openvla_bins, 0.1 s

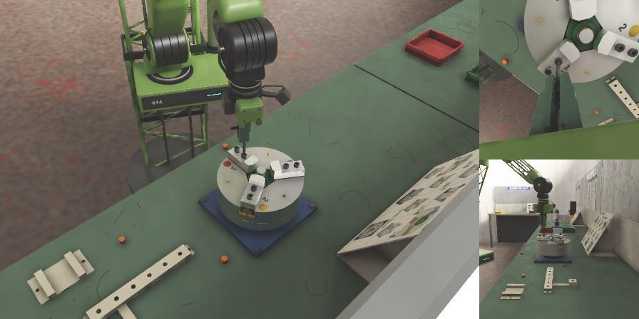R 7 -43 949, -3 70 72, 23 70 -67, 5. Base. Camera 838, 2 -70 -72

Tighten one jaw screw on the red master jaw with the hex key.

128 128 128 128 150 151 0 128 128 128
